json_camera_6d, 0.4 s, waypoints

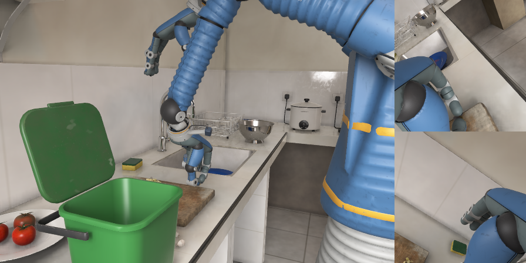R -95 -223 1124, -1 98 19, -92 -8 38, 154, tips 26 -17 196, 37 167 199, 7 168 200, -22 168 194. L 4 187 1126, -2 98 19, -40 17 -90, 0, tips 30 -57 176, 33 -91 178, 11 -71 104, -19 -68 93. Camera 446, 2 -98 -19
{"right": {"position": [-0.095, -0.223, 1.124], "rotation": [-0.386, 0.171, -0.906, -0.922, -0.084, 0.377], "gripper": 0.154, "thumb": [0.026, -0.017, 0.196], "index": [0.037, 0.167, 0.199], "middle": [0.007, 0.168, 0.200], "ring": [-0.022, 0.168, 0.194]}, "left": {"position": [0.004, 0.187, 1.126], "rotation": [0.915, 0.097, -0.393, -0.404, 0.170, -0.899], "gripper": 0.000, "thumb": [0.030, -0.057, 0.176], "index": [0.033, -0.091, 0.178], "middle": [0.011, -0.071, 0.104], "ring": [-0.019, -0.068, 0.093]}}

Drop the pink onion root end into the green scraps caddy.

{"right": {"position": [-0.094, -0.223, 1.124], "rotation": [-0.386, 0.170, -0.906, -0.922, -0.085, 0.377], "gripper": 0.154, "thumb": [0.026, -0.017, 0.196], "index": [0.037, 0.167, 0.199], "middle": [0.007, 0.168, 0.200], "ring": [-0.022, 0.168, 0.194]}, "left": {"position": [0.004, 0.153, 1.120], "rotation": [0.914, 0.093, -0.395, -0.406, 0.169, -0.898], "gripper": 0.000, "thumb": [0.030, -0.059, 0.175], "index": [0.033, -0.089, 0.177], "middle": [0.011, -0.071, 0.105], "ring": [-0.019, -0.067, 0.093]}}
